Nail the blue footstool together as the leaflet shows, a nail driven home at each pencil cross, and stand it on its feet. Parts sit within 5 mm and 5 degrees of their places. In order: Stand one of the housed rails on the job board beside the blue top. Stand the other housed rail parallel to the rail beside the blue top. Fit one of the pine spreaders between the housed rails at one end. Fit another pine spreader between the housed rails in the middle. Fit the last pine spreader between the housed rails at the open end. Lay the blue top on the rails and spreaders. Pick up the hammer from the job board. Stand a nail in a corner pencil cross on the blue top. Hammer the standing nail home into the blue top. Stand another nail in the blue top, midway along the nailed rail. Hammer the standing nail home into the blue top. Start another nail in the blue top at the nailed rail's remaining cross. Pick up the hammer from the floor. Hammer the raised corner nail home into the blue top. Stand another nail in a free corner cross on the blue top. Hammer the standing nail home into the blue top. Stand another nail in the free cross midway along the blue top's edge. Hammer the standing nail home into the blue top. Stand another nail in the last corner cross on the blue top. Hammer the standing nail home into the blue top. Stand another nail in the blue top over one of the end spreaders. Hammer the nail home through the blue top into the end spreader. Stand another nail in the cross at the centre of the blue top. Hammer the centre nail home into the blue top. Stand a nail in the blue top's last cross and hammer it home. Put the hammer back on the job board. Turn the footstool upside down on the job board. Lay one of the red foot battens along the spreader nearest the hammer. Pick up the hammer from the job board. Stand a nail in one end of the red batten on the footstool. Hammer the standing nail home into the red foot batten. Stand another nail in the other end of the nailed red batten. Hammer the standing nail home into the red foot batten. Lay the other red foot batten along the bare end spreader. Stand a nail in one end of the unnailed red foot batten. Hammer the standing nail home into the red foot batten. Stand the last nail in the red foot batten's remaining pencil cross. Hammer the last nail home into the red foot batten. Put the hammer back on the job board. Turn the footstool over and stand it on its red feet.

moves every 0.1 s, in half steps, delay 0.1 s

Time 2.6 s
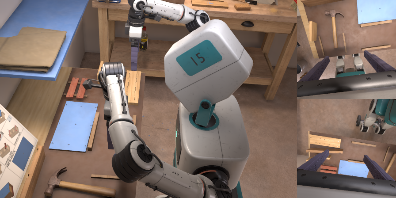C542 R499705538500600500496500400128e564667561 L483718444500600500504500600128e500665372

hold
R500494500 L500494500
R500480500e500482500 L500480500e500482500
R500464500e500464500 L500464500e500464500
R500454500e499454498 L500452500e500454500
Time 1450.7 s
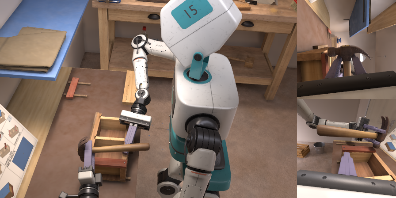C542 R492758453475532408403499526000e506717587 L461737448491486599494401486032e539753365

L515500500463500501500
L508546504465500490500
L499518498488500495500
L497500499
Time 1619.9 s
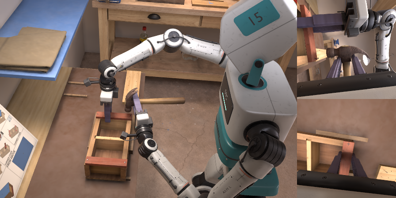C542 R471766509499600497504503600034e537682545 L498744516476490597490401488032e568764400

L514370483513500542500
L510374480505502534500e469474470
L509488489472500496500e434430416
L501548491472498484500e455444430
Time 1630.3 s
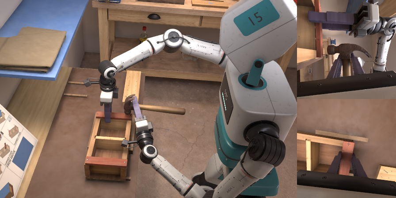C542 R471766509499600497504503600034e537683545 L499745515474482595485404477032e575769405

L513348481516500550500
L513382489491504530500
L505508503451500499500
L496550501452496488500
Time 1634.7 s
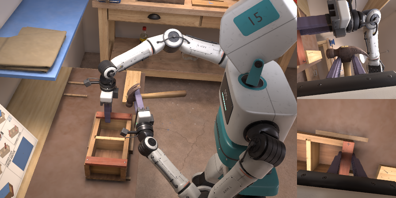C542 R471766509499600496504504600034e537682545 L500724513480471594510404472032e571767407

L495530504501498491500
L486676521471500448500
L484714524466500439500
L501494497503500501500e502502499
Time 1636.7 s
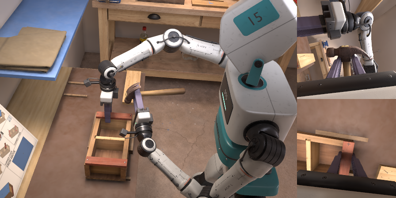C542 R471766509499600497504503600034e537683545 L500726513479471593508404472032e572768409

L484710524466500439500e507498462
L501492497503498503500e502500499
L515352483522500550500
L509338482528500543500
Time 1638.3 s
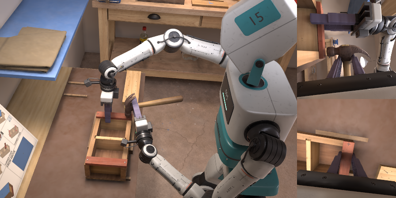C542 R471766509500600497504503600034e537682545 L499731514478473594504404473031e573768408

L503476497504500505500
L485668519474500452500
R500504500 L484708524466500439500
L501492497503500503500
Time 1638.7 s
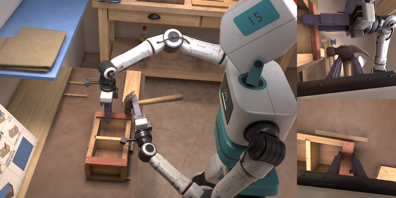C542 R471766509499600497504503600034e536683545 L498743515475483595487403479031e573768406

L515350481520500550500e490498520
L509338481529498545500e488498527
L504476499504500505500e496498499
L487670519474500452500e514504472
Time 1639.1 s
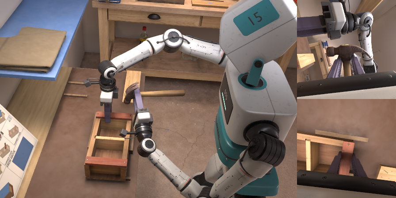C542 R471766509500600497504503600034e537683545 L500726513479471593507404471030e572768408

L484708522466500439500e509500470
L501492497503500503500e505502503
L515360483513500546500e483492505
L512376486496502535500e456474466
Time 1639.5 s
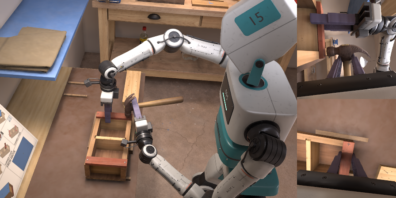C542 R471766509500600497504504600034e537682545 L499731514478475594503403475030e573768406

L512498498458500501500e429442409
L501552497458496486500e445444419
L499526498479498492500
hold
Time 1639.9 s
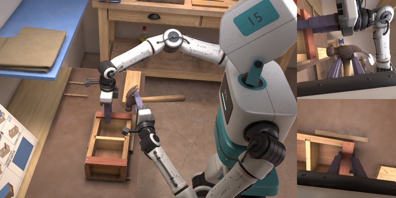C542 R471766509500600497504503600034e537683545 L501734513477500597500400500030e561758392

hold
hold
L501464502526502509500e535538545
L503432501553504515500e571568599
L499432498557502513500
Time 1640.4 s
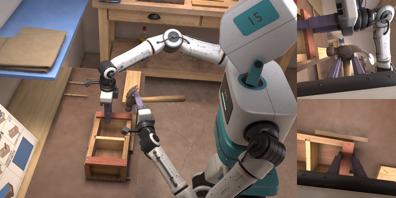C542 R471766509500600497504503600034e537683545 L501729513479486597504401487030e568765402

L497460497534498508500
L495530504503498491500
L486674521471500448500
L484712522464500440500
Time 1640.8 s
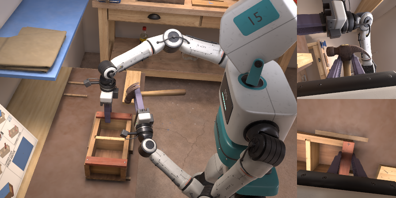C542 R471766509500600497504503600034e537683545 L500730514477472593501404471030e574768407

L501496497501500504500e502502499
L515352481521500548500e488496521
L510340480528500543500e487498531
L504480499502500506500
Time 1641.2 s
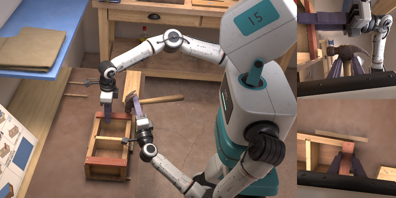C542 R471766509500600497504503600034e537683545 L500725513479467592506405468030e573768410

L486670521474500452500
L484708524468500439500
L501492497503500503500
L515354481520500548500e487496519
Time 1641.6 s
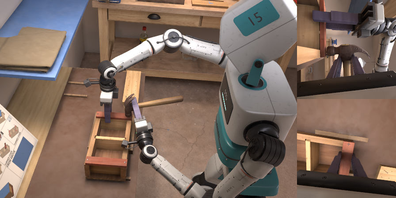C542 R471766509499600497504503600034e537683545 L499743516474482595486403478031e575769407

L509340481527500544500e485496526
L503478497502500506500e495496497
L487668519474500452500e516504470
L484710524468500439500e510502465
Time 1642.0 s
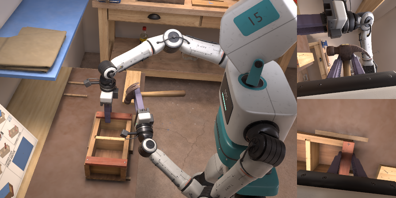C542 R471766509500600497504503600034e537683545 L500730514478473594501404472030e574768406

L501492497503500503500e503502503
L513352481520500550500e491498524
L509338481529500545500e490498535
L503478497504500505500
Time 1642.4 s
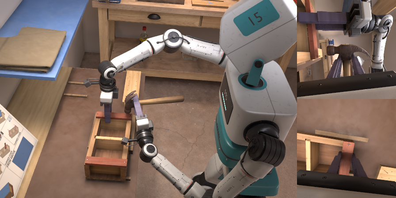C542 R471766509500600497504503600034e537683545 L500725513480468592506405468030e573768410

L485668519474500452500
L484708524466500439500
L501492497503498503500
L515352481520498550500e490498520
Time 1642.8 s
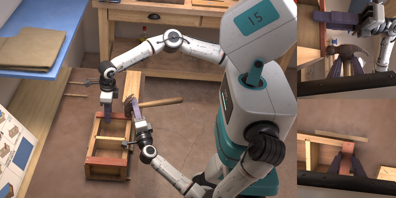C542 R471766509499600497504503600034e537683545 L499743516474483595486403479031e575769407

L509338481529500545500
L503476497504500505500
L485668519474500452500
L484708524466500439500
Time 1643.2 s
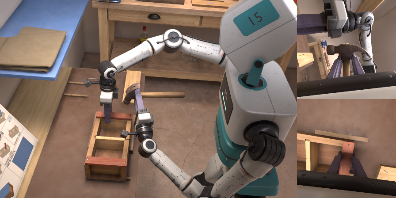C542 R471767509500600497504503600034e537683545 L500731514477472593501404472030e574769407

L501490497503500503500e499500498
L514340479525500551500
L512334479527500544500
L503478497501500502500
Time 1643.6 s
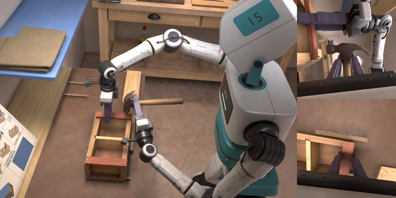C542 R471766509500600496504504600034e537683545 L500725513480467592507406468030e573768410

L485668519472500450500
L484710524466500439500
L501492497503500503500e503500501
L509346474519498546500e482492508
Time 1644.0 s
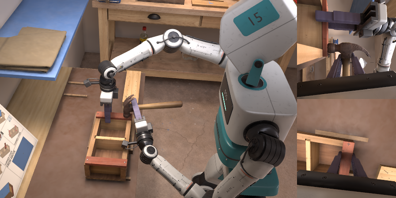C542 R471766509499600497504503600034e537683545 L500745517475484596486403481032e575769406

L509372482496502535500
L508500498456500501500
L497552497452498488500
L496524495475498493500
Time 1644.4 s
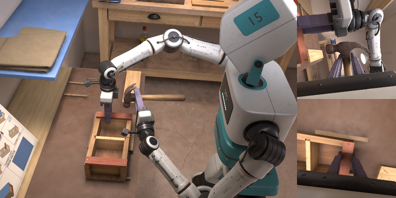C542 R471767509499600497504503600034e537683545 L501732513477493597502400493029e562759393

hold
hold
hold
L521490500490500547500
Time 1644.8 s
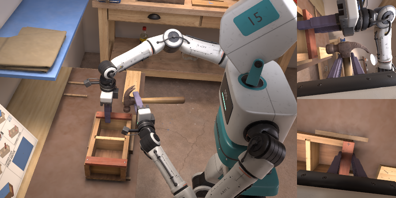C542 R471767509499600497504503600034e537683545 L500734513477500597500400500029e561757392

L539484498480500595500
L539484498474500611500
L527488498474500609500
L521488500474500609500
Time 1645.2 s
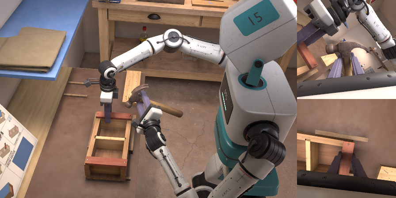C542 R471767509499600497504503600034e537683545 L507731513477500597562422514029e562757388

L519492500476502602500
L510494499485500564500
L504498499495500523512
hold
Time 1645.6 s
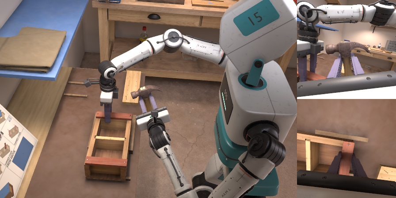C542 R471767509499600497504503600034e537683545 L511730513477500597594473522029e561754385

hold
L498498501501500497500
hold
hold
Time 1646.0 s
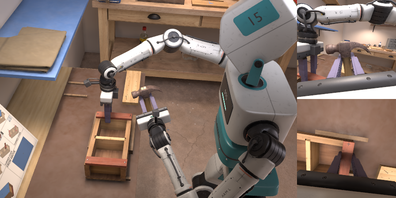C542 R471767509499600497504504600034e537683545 L510730513478500597594473522029e561754385

hold
hold
L500494500503500501460
L502498499500500500460
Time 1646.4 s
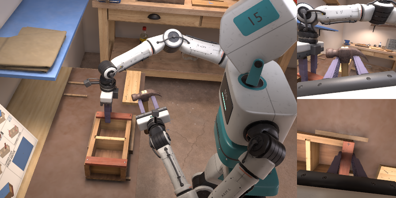C542 R471767509499600496504504600034e537683545 L510730513477500597594473522041e561754385

L500500500500500500460
hold
hold
L502496499500500500467
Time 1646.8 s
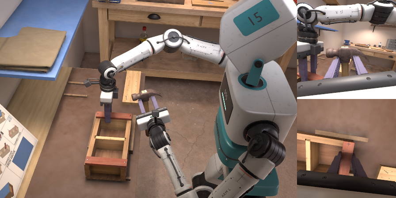C542 R471767509499600497504504600034e537683545 L510730513477500597594473522030e561754385

L499498498502500493500
L492500501511500455500
L484504501520500412500
L478506503524500392500
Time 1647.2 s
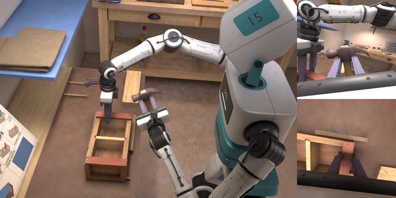C542 R471767509499600497504503600034e537683545 L509731513477500597584450520031e562756387

L473508502526500389500
L467510502526500391500
L460514500524500398500e495502518
L473508500515498436500
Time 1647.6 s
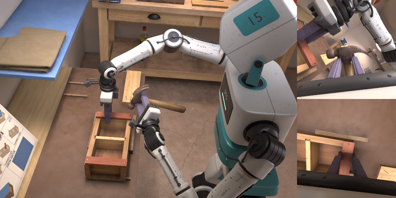C542 R471767509499600497504504600034e537683545 L503733513478500597518402504031e562758392

hold
hold
hold
R500502500500500500518 L500498500
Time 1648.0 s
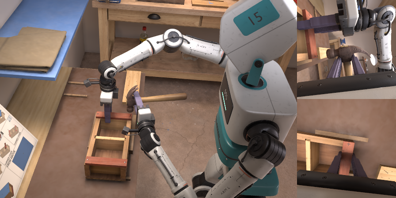C542 R471767509499600496504504600034e537683545 L500734513477500597500400500031e561758392

hold
hold
hold
hold
hold
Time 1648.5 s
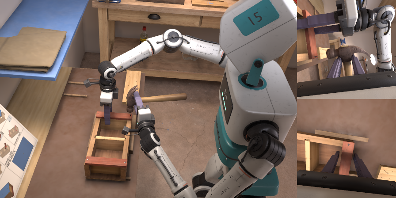C542 R471767509500600496504504600052e537683545 L500734513477500597500400500031e561758392

hold
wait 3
R502476499
R500452500501498502494
R500444500497494505500
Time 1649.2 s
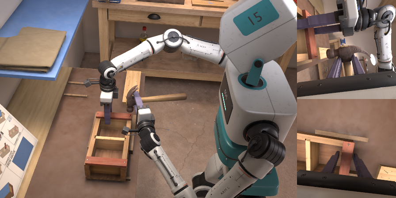C542 R471763509499600497504503600052e537680546 L500734513477500597500400500031e561758392

R502452499492488509484
R503456501488482514500
R503458501485476517490
R502460499483474518500
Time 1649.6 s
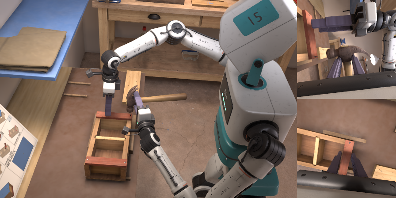C542 R471753510491599490492509599027e542673556 L500734513477500597500400500031e561758392

R502460499481474521489
R502460499481474521500
R504460499483474518493
R504460499483474518500
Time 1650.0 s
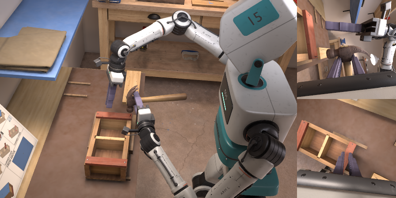C542 R472744509480595474471520594006e548672569 L500734513477500597500400500031e561758392

R504464501483474520495
R507472502483474520500
R509480501481474519500
R509488501481476519500
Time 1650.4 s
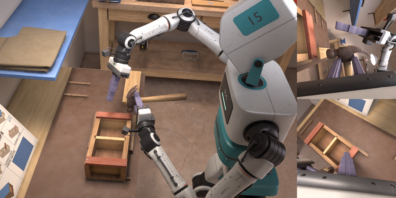C542 R473737510473587458450525583000e554676581 L500734513477500597500400500031e561758392

R511494503483476520500
R512496505483474520500
R512496505483474520500
R512500505483474520500
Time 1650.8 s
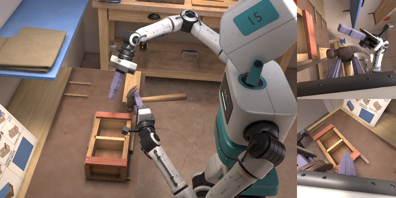C542 R475736510470576442431525568000e560684590 L500734513477500597500400500031e561758392

R511506503481474519500
R511518503481474519500
R509526501483474520500
R509530501483474520500
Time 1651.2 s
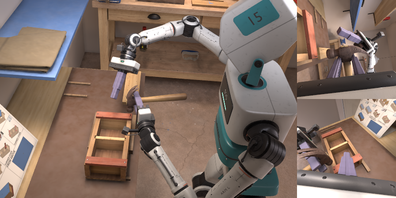C542 R477738511473563427416522550000e563695594 L500734513477500597500400500031e561758392

R510532499483474520500
R511534501483474520500
R511532501481474521500
R511532501482474523500
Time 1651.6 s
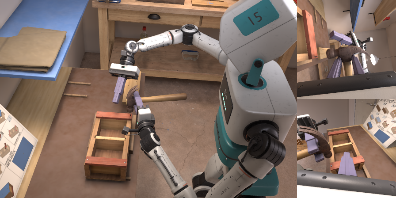C542 R479745511480549415406514530000e563707594 L500734513477500597500400500031e561758392

R511532501484474522500
R511530501486478517500
R508526499488482514500
R505524490492488509500
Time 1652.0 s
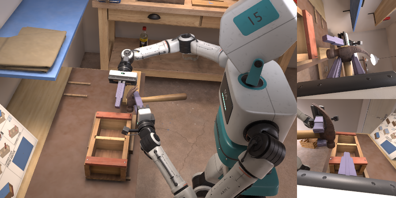C542 R482752512490537407401502512000e561716589 L500734513477500597500400500031e561758392

R501524483e489510487
R500516487e494500494
hold
hold
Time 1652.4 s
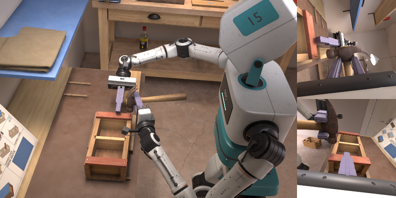C542 R482756509492534406400500508000e559717587 L500734513477500597500400500031e561758392

hold
R500508500
R500516500
R500520500
